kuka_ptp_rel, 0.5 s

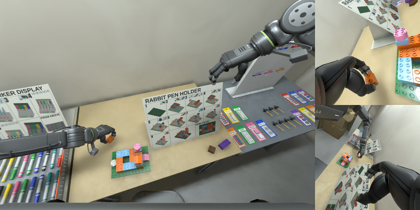R joints 94 65 -76 105 122 -79 -44, 449 -218 422, 0 0 -100, 6 100 0, 51, tips 13 8 105, 20 71 105, 6 71 105, -8 34 55, -18 33 50. L joints 64 72 -109 120 23 -29 52, 394 242 91, 0 1 -100, -84 54 1, 26, tips 12 -19 104, 21 -57 105, 6 -58 105, -9 -36 47, -18 -35 43. Torso joints 817. Base. Head 0 52. Camera 129 0 701, 62 0 -78, 0 -100 0

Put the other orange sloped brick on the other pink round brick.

R: PTP_REL {A1 0.08, A2 0.01, A3 0.05, A4 0.06, A5 0.03, A6 -0.06, A7 0.10}
R: GRIP(51.5)
L: PTP_REL {A1 17.89, A2 -6.49, A3 -14.31, A4 -3.99, A5 64.61, A6 2.84, A7 -79.85}
L: GRIP(11.9)
L: SET_thumb({thumb_x -1.9, thumb_y 19.6, thumb_z 9.0})
L: SET_index({index_x 1.1, index_y -10.2, index_z 4.3})
L: SET_middle({middle_x 0.3, middle_y -10.2, middle_z 4.2})
